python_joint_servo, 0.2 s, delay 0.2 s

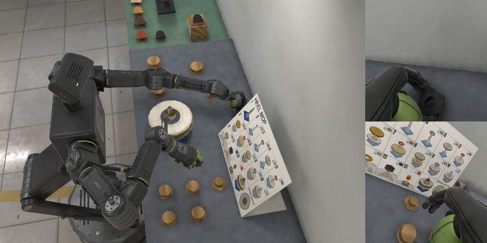R joints 131 57 -113 128 -104 82 -94, 435 -228 974, 3 2 -100, 96 -27 2, 62, tips 15 8 124, 24 85 125, 6 85 125, -10 41 66, -21 39 59. L joints 78 4 -66 33 33 -64 78, 752 117 820, 19 -23 -95, -77 -64 -1, 41, tips 15 -18 124, 23 -74 125, 7 -75 125, -10 -40 61, -21 -40 55. Torso joints 300. Base. Camera 336 -920 2182, 7 59 -80, 99 -15 -2
right.servo_j([2.280, 1.001, -1.964, 2.240, -1.818, 1.427, -1.636])
right.gripper.move(0.062)
right.move_thumb(0.015, 0.008, 0.124)
right.move_index(0.024, 0.085, 0.125)
right.move_middle(0.006, 0.085, 0.125)
right.move_ring(-0.010, 0.041, 0.066)
right.move_little(-0.021, 0.039, 0.059)
left.servo_j([1.361, 0.065, -1.148, 0.583, 0.583, -1.121, 1.369])
left.gripper.move(0.041)
left.move_thumb(0.015, -0.018, 0.124)
left.move_index(0.023, -0.074, 0.125)
left.move_middle(0.007, -0.075, 0.125)
left.move_ring(-0.010, -0.040, 0.061)
left.move_little(-0.021, -0.040, 0.055)
torso.move(0.300)
base.move(0.000, 0.000, 0.000)

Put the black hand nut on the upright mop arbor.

right.move_index(0.024, 0.086, 0.125)
left.servo_j([1.373, 0.068, -1.142, 0.594, 0.586, -1.139, 1.364])
left.gripper.move(0.027)
left.move_thumb(0.018, -0.048, 0.116)
left.move_index(0.022, -0.059, 0.122)
left.move_middle(0.006, -0.058, 0.120)
left.move_ring(-0.010, -0.041, 0.057)
left.move_little(-0.021, -0.041, 0.052)
